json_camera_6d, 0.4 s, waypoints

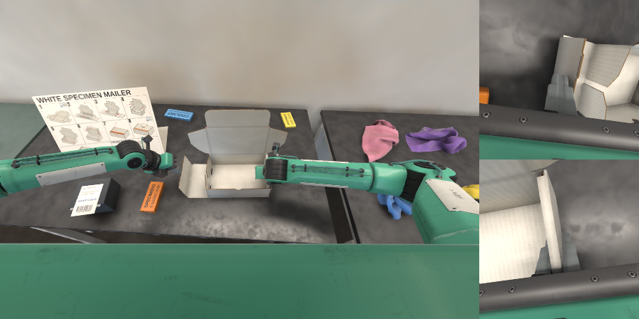R 114 61 777, 0 13 99, 100 -2 0, 9. L -239 43 737, 45 28 85, 88 -28 -37, 0. Base. Head 0 55. Camera 1499, 0 -57 -82
{"right": {"position": [0.114, 0.061, 0.777], "rotation": [-0.018, -0.991, 0.133, 1.000, -0.019, 0.001], "gripper": 0.009}, "left": {"position": [-0.239, 0.043, 0.737], "rotation": [-0.133, -0.920, 0.370, 0.884, -0.278, -0.375], "gripper": 0.000}, "base": [0.000, 0.000, 0.000], "head": [0.001, 0.961]}

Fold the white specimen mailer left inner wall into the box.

{"right": {"position": [0.114, 0.063, 0.781], "rotation": [-0.020, -0.995, 0.099, 1.000, -0.021, -0.008], "gripper": 0.005}, "left": {"position": [-0.234, 0.057, 0.766], "rotation": [-0.162, -0.961, 0.224, 0.925, -0.227, -0.305], "gripper": 0.000}, "base": [0.000, 0.000, 0.000], "head": [0.003, 0.960]}
